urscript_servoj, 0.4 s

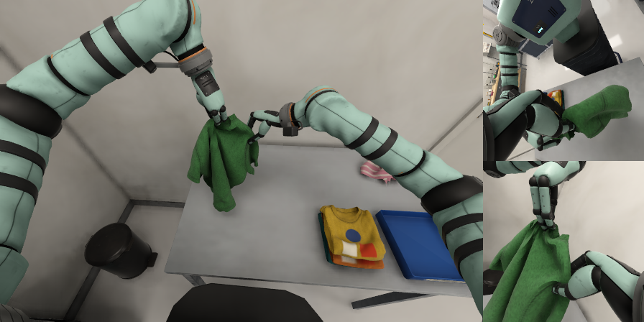R joints 63 41 -44 103 92 -62 44, 483 18 349, -9 45 -89, 70 66 27, 0, tips 13 32 105, 19 42 105, 2 41 105. L joints 88 50 -52 93 149 -113 -40, 459 98 424, 40 2 -92, 68 67 31, 0, tips 16 -34 105, 16 -47 105, 3 -37 104. Torso joints 341. Base. Camera 96 6 671, 68 6 -73, 8 -100 0
servoj([1.0946, 0.7148, -0.7624, 1.8058, 1.6007, -1.0896, 0.7638]) # right
rq_move(255) # right
set_thumb([0.013, 0.032, 0.105]) # right
set_index([0.019, 0.042, 0.105]) # right
set_middle([0.002, 0.041, 0.105]) # right
servoj([1.5286, 0.8775, -0.9067, 1.6149, 2.5957, -1.9752, -0.7007]) # left
rq_move(255) # left
set_thumb([0.016, -0.034, 0.105]) # left
set_index([0.016, -0.047, 0.105]) # left
set_middle([0.003, -0.037, 0.104]) # left
set_torso([0.341])
set_base([0.000, 0.000, 0.0000])

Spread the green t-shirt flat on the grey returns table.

servoj([1.1903, 0.7739, -0.8029, 1.8772, 1.5339, -1.2112, 1.0134]) # right
rq_move(254) # right
set_thumb([0.015, 0.051, 0.098]) # right
set_index([0.017, 0.030, 0.100]) # right
set_middle([0.004, 0.034, 0.102]) # right
servoj([1.4697, 0.9304, -0.8738, 1.6658, 2.5135, -1.8157, -0.5733]) # left
set_thumb([0.015, -0.052, 0.097]) # left
set_index([0.017, -0.036, 0.101]) # left
set_middle([0.004, -0.034, 0.102]) # left
